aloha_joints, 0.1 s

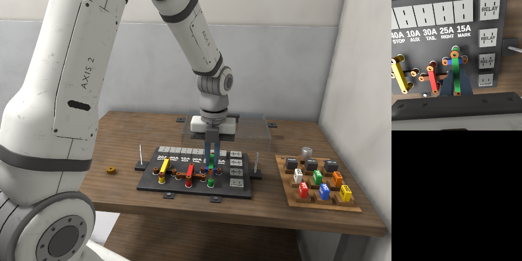R joints 8 21 120 0 39 -29, 498 -58 62, 0 0 -100, 36 -93 0, 11. Torso joints 469. Base. Camera -94 -317 458, 80 42 -43, 47 -88 1
[0.132, 0.363, 2.092, 0.000, 0.683, -0.501, 0.10, 0.469, 0.000, 0.000, 0.000]

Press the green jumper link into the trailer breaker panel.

[0.133, 0.367, 2.096, -0.004, 0.675, -0.504, 0.00, 0.469, 0.000, 0.000, 0.000]
